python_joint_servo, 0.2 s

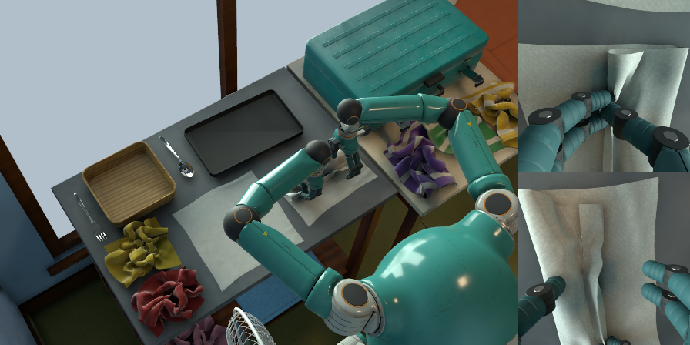R joints 108 50 -64 94 94 -98 -111, 512 -88 836, -10 1 -99, -99 1 10, 70, tips 0 -44 145, 12 43 147, -12 43 147. L joints 113 48 -77 103 -94 86 81, 505 46 801, 8 0 -100, 100 3 8, 0, tips 0 6 145, 12 -2 147, -12 -3 147. Torso joints 348. Base. Camera -211 707 2466, 43 -29 -85, -53 -85 2
right.servo_j([1.889, 0.881, -1.126, 1.649, 1.643, -1.713, -1.939])
right.gripper.move(0.070)
right.move_thumb(0.000, -0.044, 0.145)
right.move_index(0.012, 0.043, 0.147)
right.move_middle(-0.012, 0.043, 0.147)
left.servo_j([1.977, 0.838, -1.339, 1.790, -1.637, 1.494, 1.419])
left.gripper.move(0.000)
left.move_thumb(0.000, 0.006, 0.145)
left.move_index(0.012, -0.002, 0.147)
left.move_middle(-0.012, -0.003, 0.147)
torso.move(0.348)
base.move(0.000, 0.000, 0.000)

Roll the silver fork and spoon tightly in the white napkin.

right.servo_j([1.896, 0.846, -1.130, 1.558, 1.652, -1.727, -1.993])
right.move_thumb(0.000, -0.045, 0.145)
right.move_index(0.012, 0.044, 0.146)
right.move_middle(-0.012, 0.044, 0.147)
left.move_thumb(0.000, -0.019, 0.130)
left.move_index(0.012, 0.019, 0.135)
left.move_middle(-0.012, 0.018, 0.136)
